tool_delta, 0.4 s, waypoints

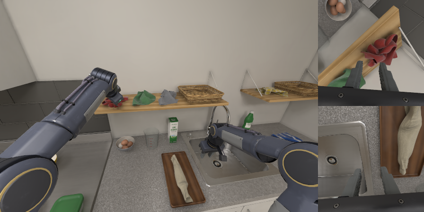R 268 533 475, -3 97 25, -99 0 -14, 36. L -237 229 567, -21 63 75, -74 -60 30, 31. Base. Head -8 25. Camera 727, 0 42 91, 100 0 0

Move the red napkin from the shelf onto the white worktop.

R500500500 L497492517494506443500 B500500500
